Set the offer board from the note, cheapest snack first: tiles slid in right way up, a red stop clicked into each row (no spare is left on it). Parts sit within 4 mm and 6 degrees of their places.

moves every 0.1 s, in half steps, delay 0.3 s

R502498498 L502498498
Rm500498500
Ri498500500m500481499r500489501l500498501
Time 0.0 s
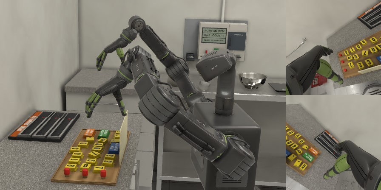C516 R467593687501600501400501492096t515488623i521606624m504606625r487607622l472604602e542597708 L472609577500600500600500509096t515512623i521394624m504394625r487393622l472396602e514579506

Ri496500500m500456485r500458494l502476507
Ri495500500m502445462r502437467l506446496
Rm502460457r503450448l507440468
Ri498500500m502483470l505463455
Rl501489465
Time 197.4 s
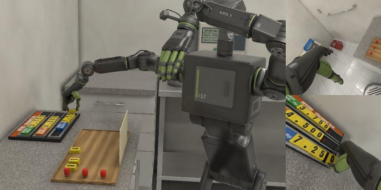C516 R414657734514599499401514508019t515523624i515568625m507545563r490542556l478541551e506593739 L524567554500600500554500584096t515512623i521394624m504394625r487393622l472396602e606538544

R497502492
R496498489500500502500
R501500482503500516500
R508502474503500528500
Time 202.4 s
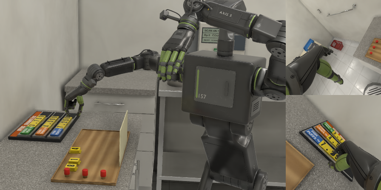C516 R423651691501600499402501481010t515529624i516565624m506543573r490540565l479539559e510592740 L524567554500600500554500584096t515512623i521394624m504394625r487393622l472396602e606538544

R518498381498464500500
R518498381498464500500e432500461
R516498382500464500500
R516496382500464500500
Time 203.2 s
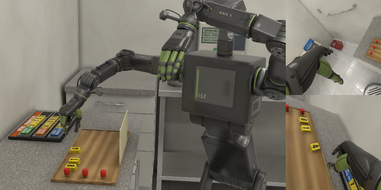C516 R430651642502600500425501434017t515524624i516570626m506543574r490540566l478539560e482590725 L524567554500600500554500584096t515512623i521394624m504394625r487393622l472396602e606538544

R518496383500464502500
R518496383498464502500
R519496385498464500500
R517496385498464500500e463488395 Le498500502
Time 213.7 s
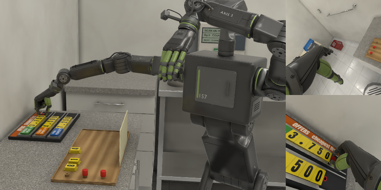C516 R380661719499600499400499508003t514535623i516560625m507545563r490543556l478541551e477593721 L525567554500600500554500584096t515512623i521394624m504394625r487393622l472396602e606537544

R503510506
R503502506t504528487i506470485
R503498504t501510497i502489497
R503494504t500499500i500501500
R502492502t499498500i499504500
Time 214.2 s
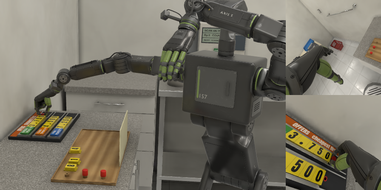C516 R380661719499600499400500508002t514535623i516560625m507545563r490542556l478541551e477593721 L525567554500600500554500584096t515512623i521394624m504394625r487393622l472396602e606537544

Rt499497499i499505500
Rt499494500i499509500m500498503r500500503l500500503
Rt500493500i500506500m500497505r500499504l500499503
Rt501495501m499500506r500498507l501498506
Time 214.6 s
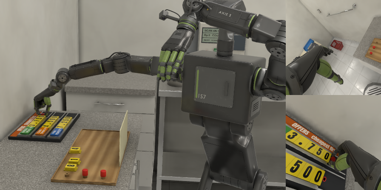C516 R380660719501600499400501508007t515531624i516561625m507545563r490542556l478541551e477592721 L524567554500600500554500584096t515512623i521394624m504394625r487393622l472396602e606538544

R504496499t501498501m499500506
R504494499m500501506r500501503l500500503
R504486499t500501500r500500502l500500502
R504478499r500500502l500500502
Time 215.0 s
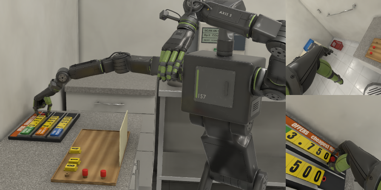C516 R380660720501600499400501508017t515524624i515569625m507543568r490541561l478540555e478592721 L524567554500600500554500584096t515512623i521394624m504394625r487393622l472396602e606538544

R509468492500496500500m500500501
R515462479500488500500r500499501
R525466455500474500500
R537472431500460500500e521510519
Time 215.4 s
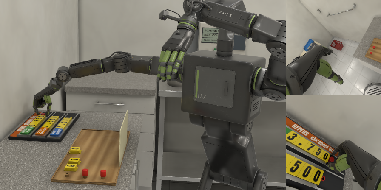C516 R380658720501600499400501508017t515524624i515569625m507543573r490541564l478539558e478592722 L524567554500600500554500584096t515512623i521394624m504394625r487393622l472396602e606538544

R547484411500448500500e525516518
R555494395500438500500e516516511
R558498388500434500500
R558500388498432500500
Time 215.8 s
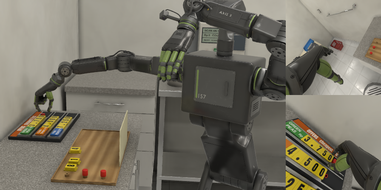C516 R385651710501600500401501489017t515524624i515569625m507543574r490540566l478539559e483592726 L524567554500600500554500584096t515512623i521394624m504394625r487393622l472396602e606538544

R558500388498432498500
R557498387500432498500
R557498387500432498500
R557498387498432498500e467500471
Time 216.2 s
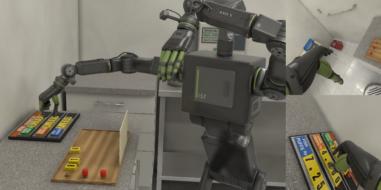C516 R395651690501600501414501449017t515524624i515569625m507543574r490540566l478539559e486595728 L524567554500600500554500584096t515512623i521394624m504394625r487393622l472396602e606538544

R557498387498432500500e461500464
R558496388500434500500
R558496388500434498500
R558498388500434498500
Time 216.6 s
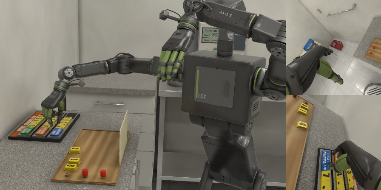C516 R409651662502600501457502410017t515524624i515569625m507543574r490540566l478539559e480595723 L524567554500600500554500584096t515512623i521394624m504394625r487393622l472396602e606538544

R558498390498434500500
R558498392500434500500
R556496391500434500500
R556496389498432500500
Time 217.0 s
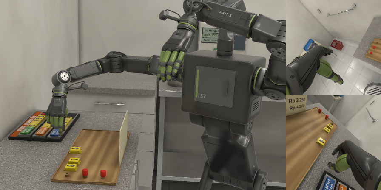C516 R421651637502600502507502400017t515524624i515569625m507543574r490540566l478539559e469590711 L524567554500600500554500584096t515512623i521394624m504394625r487393622l472396602e606537544

R558498388498432500500
R558498390500434500500
R556498391500434500500
R556498391500434500500
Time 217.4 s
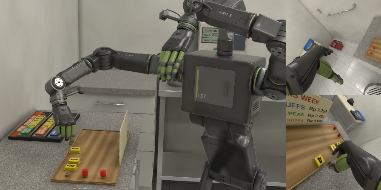C516 R434651613501600502555502417017t515524624i515569625m507543574r490540566l478539559e457582689 L524567554500600500554500584096t515512623i521394624m504394625r487393622l472396602e606537544

R555500395500436500500
R550502402500442500500
R542504424500454500500
R532506448498468500500
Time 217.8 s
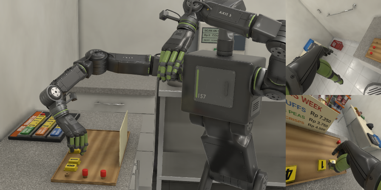C516 R444652591500600503586501449017t515524624i515569625m507543574r490540566l478539559e454581658 L524567554500600500554500584096t515512623i521394624m504394625r487393622l472396602e606537544

R516506475498482500500
R507506493
R504502499
R502500502
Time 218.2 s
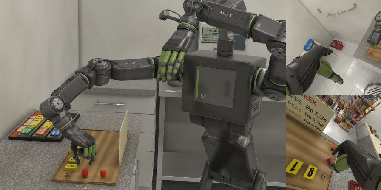C516 R454653571500600502599500489017t515524624i515569625m507543574r490540566l478539559e460585633 L524567553500600500554500584096t515512623i521394624m504394625r487393622l472396602e606537544

R502500502
hold
hold
hold
